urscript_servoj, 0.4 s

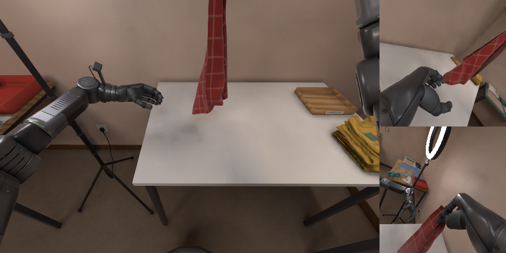R joints 107 20 -43 53 97 -83 -20, 594 -82 1302, 14 39 -91, 46 79 41, 0, tips 9 59 117, 20 38 121, 5 67 125, -13 52 122, -27 54 109. L joints 73 36 -66 54 142 -66 -1, 595 131 980, -45 -84 -31, -89 45 7, 50, tips 15 -14 124, 21 -79 125, 4 -79 126, -12 -80 122, -28 -82 109. Torso joints 259. Base. Head 0 42. Camera 112 1 1349, 69 0 -72, 0 -100 0
servoj([1.8662, 0.3570, -0.7512, 0.9221, 1.6855, -1.4524, -0.3518]) # right
rq_move(255) # right
set_thumb([0.009, 0.059, 0.117]) # right
set_index([0.020, 0.038, 0.121]) # right
set_middle([0.005, 0.067, 0.125]) # right
set_ring([-0.013, 0.052, 0.122]) # right
set_little([-0.027, 0.054, 0.109]) # right
servoj([1.2793, 0.6315, -1.1512, 0.9381, 2.4776, -1.1519, -0.0212]) # left
rq_move(122) # left
set_thumb([0.015, -0.014, 0.124]) # left
set_index([0.021, -0.079, 0.125]) # left
set_middle([0.004, -0.079, 0.126]) # left
set_ring([-0.012, -0.080, 0.122]) # left
set_little([-0.028, -0.082, 0.109]) # left
set_torso([0.259])
set_base([0.000, 0.000, 0.0000])
set_head([0.0001, 0.7319])

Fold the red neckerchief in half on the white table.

servoj([1.8669, 0.3573, -0.7514, 0.9206, 1.6847, -1.4521, -0.3520]) # right
set_thumb([0.020, 0.080, 0.103]) # right
set_index([0.018, 0.027, 0.114]) # right
set_middle([0.004, 0.057, 0.121]) # right
set_base([0.000, 0.000, 0.0001])
set_head([-0.0028, 0.7312])
